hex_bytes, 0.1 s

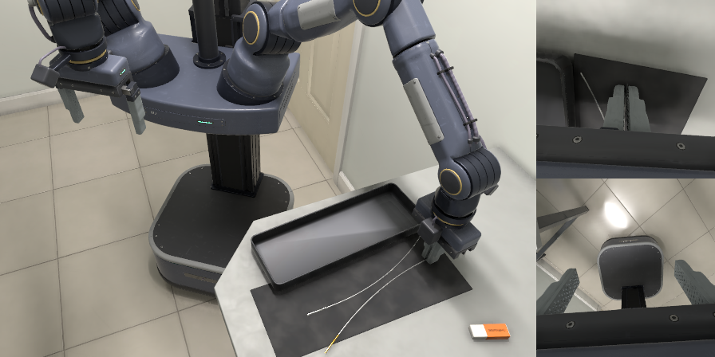R -280 490 605, 0 100 0, -97 0 26, 110. L 307 717 477, 0 100 0, 45 0 -89, 3. Camera 731, 0 73 69, 100 0 0

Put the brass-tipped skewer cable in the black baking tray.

800800800800800800000800800800800800800FF6
